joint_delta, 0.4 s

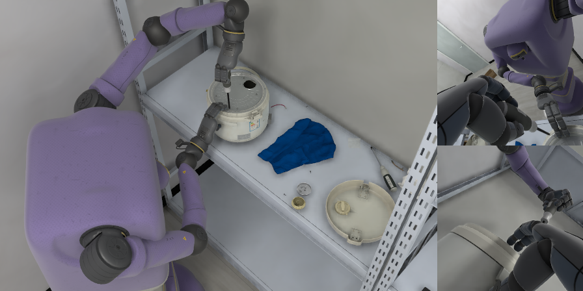R joints 52 -15 -86 77 -65 -50 100, 448 280 144, 74 59 -33, 25 21 94, 69, tips 16 -3 106, 26 82 106, 7 82 106. L joints 121 40 -89 71 136 -108 -75, 473 250 360, 6 8 -99, 50 86 10, 21, tips 17 -21 105, 26 -58 106, 7 -58 106. Torso joints 353. Camera 282 -862 1445, 8 61 -79, 98 -20 -6

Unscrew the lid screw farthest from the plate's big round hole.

R526531497512492572559498t501501500i500500500m500500500 L500498500497500499499485t504464484i500524488m500512496
